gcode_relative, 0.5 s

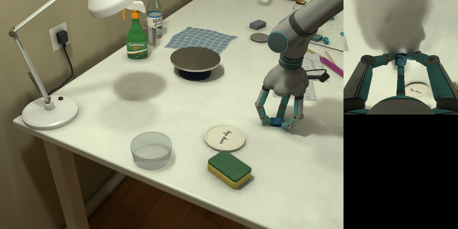R 499 -172 21, 0 0 -100, 0 100 0, 37, tips 0 -28 180, 25 14 180, -24 14 180. Camera 364 723 660, 39 -70 -59, -87 -48 0

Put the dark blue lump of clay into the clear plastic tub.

G91 G1 X3.7 Y4.5 Z17.5 A0.0 B0.0 C0.0 S17.9
M100 (thumb) 0.0 6.0 -2.2
M100 (index) -7.3 -4.3 -3.4
M100 (middle) 7.0 -4.3 -4.3
